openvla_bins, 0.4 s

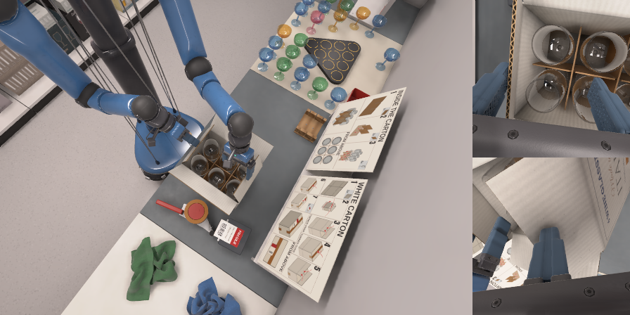R -158 -59 851, 56 43 71, -57 -42 71, 0. L 6 43 840, -4 63 77, -81 -47 35, 94. Base. Camera 1105, 7 -32 -94

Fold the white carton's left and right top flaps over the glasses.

148 152 150 128 128 128 0 102 115 144 148 99 139 254 128 128 128
